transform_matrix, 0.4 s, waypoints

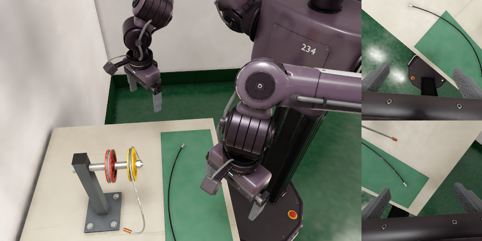R 437 -267 239, 0 0 -100, 0 -100 0, 110. L 497 123 266, 0 0 -100, 0 -100 0, 110. Camera 767 267 804, -45 -51 -73, -75 66 0
right matrix: 1.000 0.000 -0.002 0.437 0.000 -1.000 0.001 -0.267 -0.002 -0.001 -1.000 0.239; gripper: 0.110
left matrix: 1.000 0.000 -0.001 0.497 0.000 -1.000 0.001 0.123 -0.001 -0.001 -1.000 0.266; gripper: 0.110

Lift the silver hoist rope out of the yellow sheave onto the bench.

right matrix: 0.995 0.065 0.079 0.447 0.064 -0.998 0.016 -0.257 0.080 -0.011 -0.997 0.240; gripper: 0.094
left matrix: 1.000 -0.001 -0.001 0.497 -0.001 -1.000 0.001 0.123 -0.001 -0.001 -1.000 0.266
